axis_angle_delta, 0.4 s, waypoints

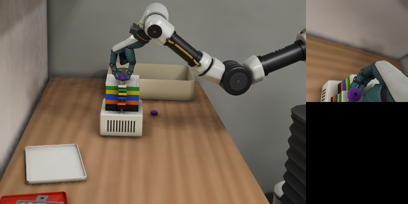R 669 -312 208, 0 1 -100, 76 -65 -1, 19, tips 15 28 124, 24 62 125, 6 63 125, -10 43 56, -22 42 51. Base. Camera 948 1263 623, -23 -93 -30, -97 22 5

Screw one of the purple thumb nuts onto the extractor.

position: 0.0 0.0 0.2; rotation: -0.02 0.00 -1.00 41.5; gripper: 0.6; thumb: 0.0 -0.1 0.0; index: 0.0 0.1 0.0; middle: 0.0 0.1 0.0; ring: 0.0 -0.1 0.1; little: 0.1 -0.1 0.1
base: 0.0 0.0 0.0
